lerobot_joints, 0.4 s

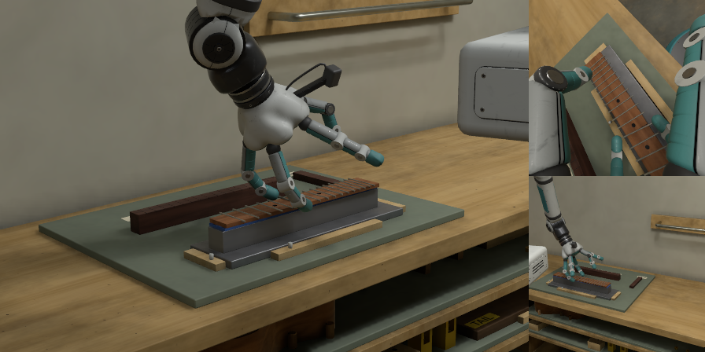R joints -3 47 106 -45 52 -32, 517 -116 102, -19 -57 -80, 26 76 -60, 109, tips 0 -63 147, 113 -37 129, 37 50 147, -37 51 147, -113 -37 129. Torso joints 871. Base. Camera -119 904 415, 55 -79 -26, -82 -57 -2
{"j1.pos": -2.8, "j2.pos": 47.4, "j3.pos": 105.7, "j4.pos": -44.8, "j5.pos": 52.0, "j6.pos": -32.1, "grip.pos": 69, "thumb_x.pos": 0.0, "thumb_y.pos": -62.8, "thumb_z.pos": 146.6, "index_x.pos": 113.1, "index_y.pos": -36.9, "index_z.pos": 128.9, "middle_x.pos": 36.7, "middle_y.pos": 50.4, "middle_z.pos": 147.0, "ring_x.pos": -36.8, "ring_y.pos": 50.6, "ring_z.pos": 146.7, "little_x.pos": -112.9, "little_y.pos": -36.6, "little_z.pos": 129.2, "t1.pos": 870.5, "forward.pos": 0.0, "left.pos": 0.0, "turn_left.pos": 0.0}

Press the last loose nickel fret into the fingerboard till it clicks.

{"j1.pos": -0.9, "j2.pos": 46.0, "j3.pos": 107.4, "j4.pos": -42.7, "j5.pos": 46.9, "j6.pos": -34.8, "grip.pos": 63, "thumb_x.pos": 0.0, "thumb_y.pos": -56.5, "thumb_z.pos": 146.6, "index_x.pos": 113.0, "index_y.pos": -35.9, "index_z.pos": 129.0, "middle_x.pos": 33.6, "middle_y.pos": 46.7, "middle_z.pos": 147.0, "ring_x.pos": -33.1, "ring_y.pos": 45.6, "ring_z.pos": 146.7, "little_x.pos": -112.9, "little_y.pos": -36.6, "little_z.pos": 128.2, "t1.pos": 870.5, "forward.pos": 0.0, "left.pos": 0.0, "turn_left.pos": 0.0}
